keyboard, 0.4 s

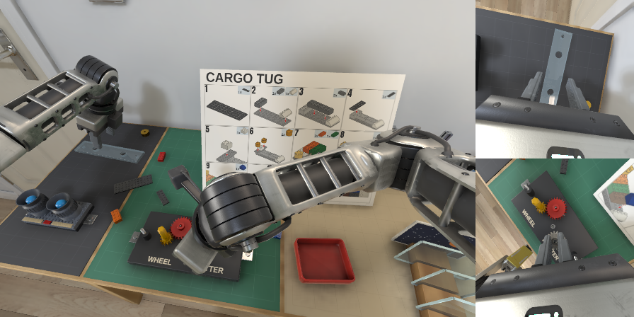R -72 388 152, -33 92 20, 52 0 86, 13. L -378 397 445, -40 91 9, 22 0 98, 48. Base. Camera 1263, 0 74 68, 100 0 0

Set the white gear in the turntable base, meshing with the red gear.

R> f2 x13
